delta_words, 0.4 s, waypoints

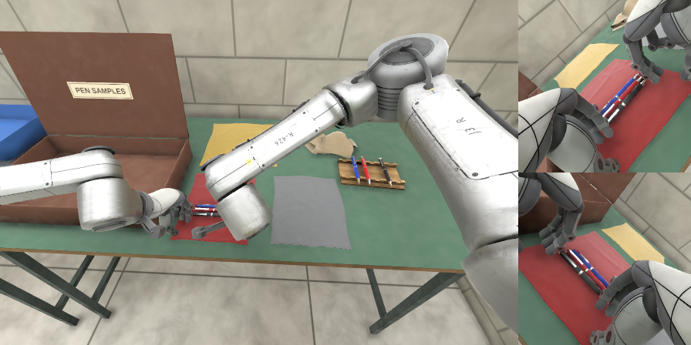R -59 518 338, 0 100 1, -20 -1 98, 28, tips 15 29 134, 26 73 136, 7 73 135, -11 43 72. L -209 516 345, 0 100 2, -34 2 -94, 29, tips 15 -28 134, 25 -73 135, 6 -73 136, -11 -74 131. Base. Camera 1373, 0 69 73, 100 0 0

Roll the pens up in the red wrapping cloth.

R right 1 down 18 away 1 tipaway 0 open 1t500500500r500500500 L right 2 down 20 away 5 tipaway 0 close 1t500500500i500500500m500500500r500499500 B500500500
